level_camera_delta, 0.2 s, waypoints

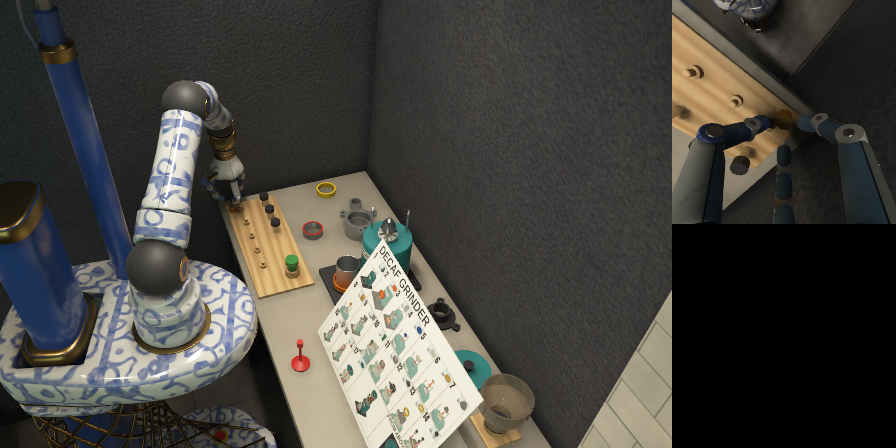R -279 1096 1318, 1 100 0, -51 1 86, 38, tips 0 -28 146, 23 13 146, -23 13 146. Base. Camera 1957, 1 67 74, 100 -2 0

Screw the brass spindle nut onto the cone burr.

R501508500500500500501t500499500i501500500m500500500 B500500500
